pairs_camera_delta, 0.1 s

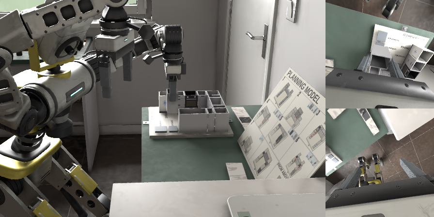R -105 -58 940, 0 92 40, -30 38 -87, 110. L 32 -47 1374, 0 92 39, -5 -39 92, 48. Base. Camera 648, 0 -92 -40

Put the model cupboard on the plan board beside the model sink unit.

R: position x=+0 y=+0 z=+0 | L: position x=+0 y=+34 z=+15 rotation rx=+0.3 ry=+0.2 rz=+0.1 grip=-6 | base forward=+0 left=+0 turn_left=+0.0
